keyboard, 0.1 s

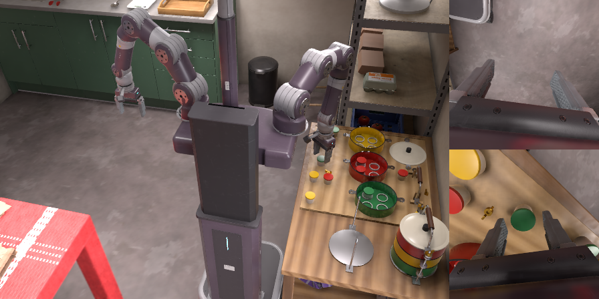R 371 1337 1428, 1 100 1, -54 0 84, 60. L -469 1130 1539, 0 100 0, -96 0 27, 94. Base. Camera 1396, -3 67 75, 100 5 0

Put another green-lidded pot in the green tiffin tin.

R> f5
